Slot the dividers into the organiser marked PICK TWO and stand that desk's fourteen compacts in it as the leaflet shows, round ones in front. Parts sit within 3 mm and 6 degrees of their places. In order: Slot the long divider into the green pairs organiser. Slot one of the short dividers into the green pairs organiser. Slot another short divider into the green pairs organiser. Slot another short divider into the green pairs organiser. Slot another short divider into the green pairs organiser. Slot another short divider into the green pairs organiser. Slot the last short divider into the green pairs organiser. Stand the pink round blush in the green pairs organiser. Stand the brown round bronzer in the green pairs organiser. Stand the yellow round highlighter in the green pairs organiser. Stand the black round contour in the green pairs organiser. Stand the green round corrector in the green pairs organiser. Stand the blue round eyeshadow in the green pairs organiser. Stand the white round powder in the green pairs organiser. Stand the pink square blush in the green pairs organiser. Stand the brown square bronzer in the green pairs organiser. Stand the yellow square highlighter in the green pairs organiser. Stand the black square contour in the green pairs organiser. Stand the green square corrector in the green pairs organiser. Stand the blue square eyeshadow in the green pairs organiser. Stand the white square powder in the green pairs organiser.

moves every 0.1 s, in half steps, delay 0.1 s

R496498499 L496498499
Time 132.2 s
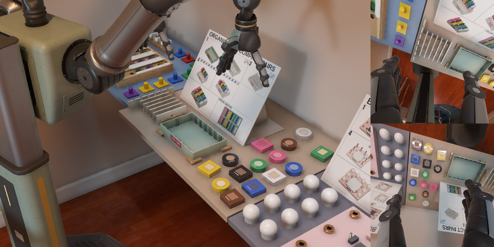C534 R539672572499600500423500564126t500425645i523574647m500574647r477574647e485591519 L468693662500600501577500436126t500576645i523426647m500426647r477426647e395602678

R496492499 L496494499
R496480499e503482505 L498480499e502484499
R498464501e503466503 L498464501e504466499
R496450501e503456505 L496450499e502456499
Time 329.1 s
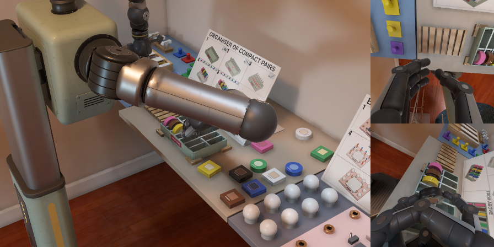C534 R498733600460564566560464572048t500465639i523456548m500531648r477455545e536656484 L455716664500600500554500416010t500515645i523487647m500487647r477487646e393617692

R485506509493536541500e489526491
R491508506495530530500e492518495
R494508501497520520500
R498506499498510511500
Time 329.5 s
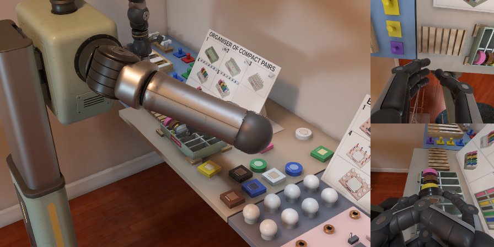C534 R495734603461556573584489553048t500465639i523456548m500531648r477455545e533662481 L455716664500600500554500416010t500515645i523487647m500487647r477487646e393616692

R498504499499506506500
hold
hold
hold
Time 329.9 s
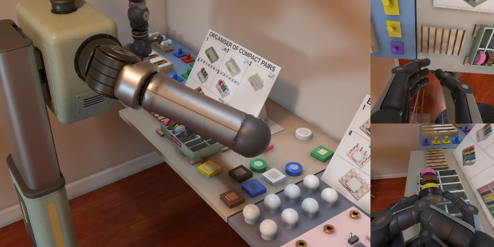C534 R495735603462555575588495548048t500465639i523456548m500531648r477455545e533663481 L455716664500600500554500416010t500515645i523487647m500487647r477487646e393616692

R498500499500502500500
hold
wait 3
R496498502t500504499m500499500
R496500507497500501500
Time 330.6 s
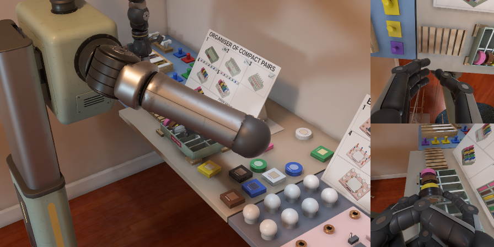C534 R495736603463555575588495547048t500465639i523456548m500531648r477455545e532663480 L455716664500600500554500416010t500515645i523487647m500487647r477487646e393616692

R495502508496502500500
R495502508t500503500m500496499
R497504505497500501500t500502500m500495499
R499510502
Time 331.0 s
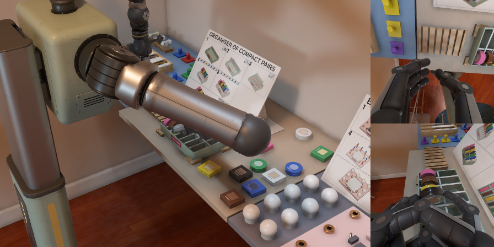C534 R494736605463556574588496546050t500466639i523456548m500533648r477455545e533664483 L455716664500600500554500416010t500515645i523487647m500487647r477487646e393616692

R498518499
R497526498
R496526500
R498520499
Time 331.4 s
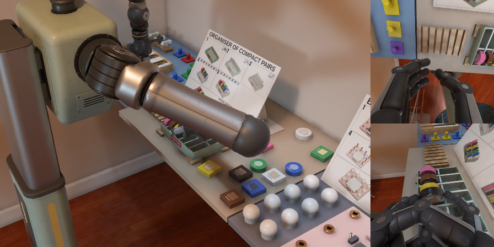C534 R494740605463557574588497547050t500465639i523456548m500533648r477455545e533666484 L455716664500600500554500416010t500515645i523487647m500487647r477487646e393616692

R498512499
R498508499
R498504499
hold
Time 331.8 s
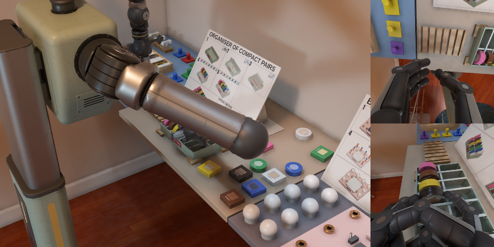C534 R493744605463557574588497547050t500465639i523456548m500533648r477455545e532668485 L455716664500600500554500416010t500515645i523487647m500487647r477487646e393616692

R498500499
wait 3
R496498500
Rt500503499
hold
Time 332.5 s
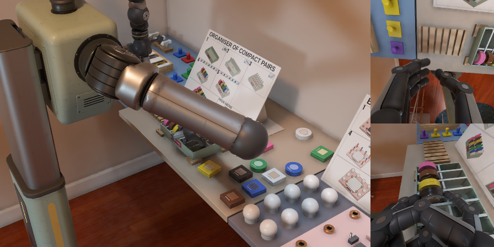C534 R493744606463557574588497547050t500465639i523456548m500533648r477455545e532668485 L455716664500600500554500416010t500515645i523487647m500487647r477487646e393616692

Rm500496499
Rm500497500
Rt500499500m500503500r500500499
Rm500503500r500500499
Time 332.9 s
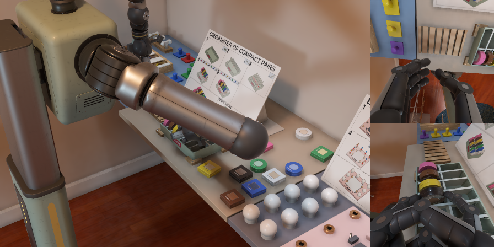C534 R493744606463557574588497547050t500466639i523456548m500533648r477455545e532668485 L455716664500600500554500416010t500515645i523487647m500487647r477487646e393616692

Rt500498499m500503500r500501500
Rt500499500i500500499m500503500r500501500
Rt500500499i500500499m500502500
Rt500501500i500501500m500501499
